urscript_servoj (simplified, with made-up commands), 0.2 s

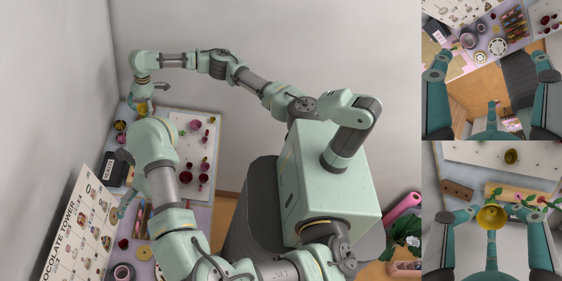R joints 75 51 -75 61 114 -107 -24, 569 -471 215, 0 0 -100, 39 92 0, 49, tips 0 -32 147, 28 16 147, -28 16 147. L joints 123 26 -94 96 -100 120 -60, 446 99 519, 0 0 -100, 0 -100 0, 142, tips 0 82 147, 71 -41 147, -71 -41 147. Torso joints 498. Base. Camera 381 515 1291, -6 -62 -78, -99 -4 11
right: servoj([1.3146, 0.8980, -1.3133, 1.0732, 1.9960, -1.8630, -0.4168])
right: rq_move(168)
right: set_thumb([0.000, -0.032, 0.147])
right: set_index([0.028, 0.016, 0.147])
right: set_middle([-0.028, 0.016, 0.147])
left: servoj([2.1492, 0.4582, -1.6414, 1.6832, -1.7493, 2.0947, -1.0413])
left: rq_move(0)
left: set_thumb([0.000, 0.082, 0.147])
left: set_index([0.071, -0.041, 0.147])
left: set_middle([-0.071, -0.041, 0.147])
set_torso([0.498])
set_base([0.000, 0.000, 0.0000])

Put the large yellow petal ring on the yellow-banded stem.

right: servoj([1.2872, 0.8824, -1.3084, 1.0454, 1.9684, -1.8254, -0.4473])
right: rq_move(195)
right: set_thumb([0.000, -0.029, 0.147])
right: set_index([0.024, 0.014, 0.146])
right: set_middle([-0.024, 0.014, 0.146])
set_base([0.000, 0.000, -0.0003])
